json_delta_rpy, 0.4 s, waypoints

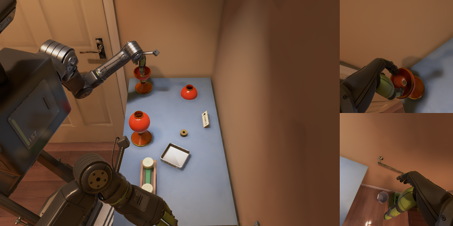R 498 -154 388, 0 0 -100, 100 0 0, 96, tips 15 -12 123, 21 106 124, 4 106 125, -13 107 122, -28 104 102. L 155 655 146, 0 1 -100, 27 -96 -1, 42, tips 15 -18 124, 24 -75 125, 6 -75 125, -10 -40 64, -21 -39 59. Base. Camera 609 -373 1054, -18 63 -75, 96 29 1

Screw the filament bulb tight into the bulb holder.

{"right": {"position": {"x": -0.7, "y": 0.4, "z": 0.4}, "rotation": {"roll": 0.1, "pitch": 0.0, "yaw": 0.0}}, "left": {"position": {"x": 0.7, "y": 0.3, "z": -3.4}, "rotation": {"roll": 0.0, "pitch": 0.6, "yaw": 16.0}, "thumb": {"thumb_x": -0.1, "thumb_y": 0.4, "thumb_z": 0.0}, "index": {"index_x": 0.0, "index_y": -0.3, "index_z": 0.0}, "middle": {"middle_x": 0.0, "middle_y": 0.7, "middle_z": 0.0}, "ring": {"ring_x": 0.0, "ring_y": 0.0, "ring_z": 2.3}, "little": {"little_x": 0.1, "little_y": 0.0, "little_z": 0.7}}, "base": {"forward": 0.0, "left": -0.1, "turn_left": 0.0}}
